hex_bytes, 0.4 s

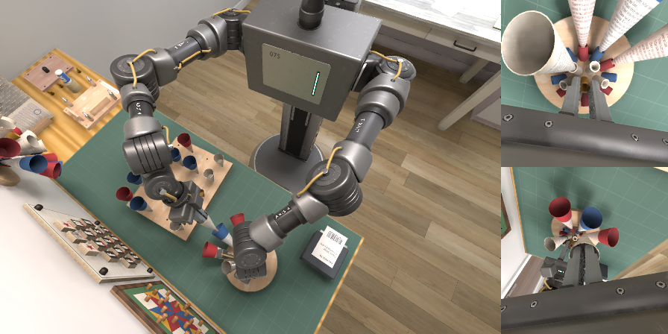R -191 690 138, 29 92 -26, 5 25 97, 5. L -63 843 23, -9 99 5, 48 0 88, 14. Base. Camera 925, -6 91 40, 100 7 0

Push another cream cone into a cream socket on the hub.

6B870D97888A6EDE5AED5800800800800800800E8E800800800
